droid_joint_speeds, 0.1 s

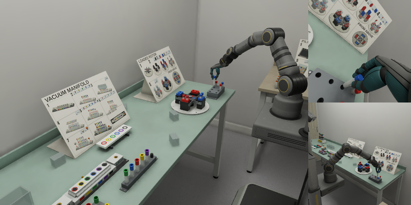R joints 39 35 6 90 25 22 -41, 537 -271 911, 0 0 -100, 97 -25 0, 5, tips 12 29 105, 20 47 106, 5 47 105. Torso joints 531. Base. Camera 2 1340 1523, 48 -76 -43, -85 -53 -1

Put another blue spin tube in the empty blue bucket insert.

[-0.58, -0.26, -0.18, -0.09, -0.30, 0.25, 0.57, 1.00, 0.000, 0.000, 0.000, 0.000, 0.000, 0.000, 0.000, 0.000, 0.000, 0.000, 0.000, 0.000, 0.00]
